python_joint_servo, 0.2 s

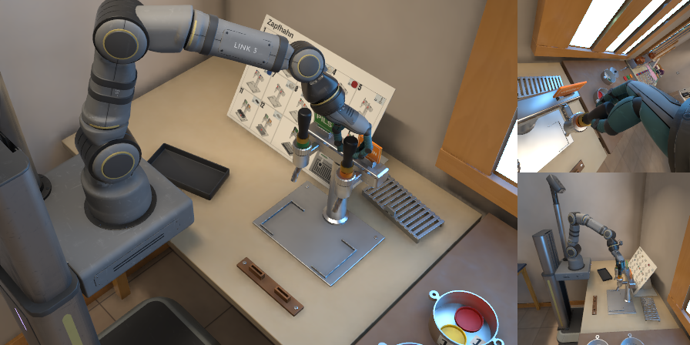R joints 15 7 -25 104 -22 39 43, 402 -314 326, 0 2 -100, 38 -92 -2, 19, tips 11 23 104, 20 54 105, 5 54 105. Torso joints 577. Base. Camera -339 -810 1198, 48 48 -73, 72 -70 1
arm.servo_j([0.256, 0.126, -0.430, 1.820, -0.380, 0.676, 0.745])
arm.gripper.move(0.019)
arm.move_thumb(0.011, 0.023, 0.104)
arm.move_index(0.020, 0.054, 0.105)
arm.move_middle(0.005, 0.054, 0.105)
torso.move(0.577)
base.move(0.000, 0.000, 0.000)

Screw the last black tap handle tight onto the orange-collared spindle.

arm.servo_j([0.137, 0.287, -0.483, 1.639, -0.520, 1.025, 1.370])
arm.gripper.move(0.004)
arm.move_thumb(0.014, 0.033, 0.102)
arm.move_index(0.019, 0.049, 0.104)
arm.move_middle(0.005, 0.049, 0.104)
